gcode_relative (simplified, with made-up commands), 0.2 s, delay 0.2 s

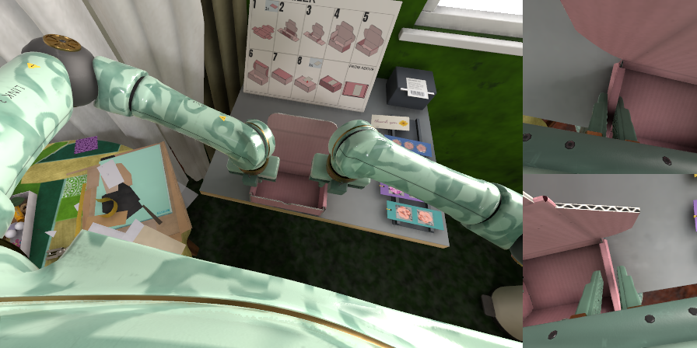R 410 -86 873, 22 0 -98, 3 -100 1, 22. L 405 96 834, 21 1 -98, 2 -100 -1, 9. Base. Camera 124 15 1374, 48 11 -87, 23 -97 0

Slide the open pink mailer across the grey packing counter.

T1 G91 G1 X0.0 Y-1.5 Z-9.7
T2 G91 G1 X0.0 Y0.0 Z0.0 A0.0 B0.0 C0.0 S0.5
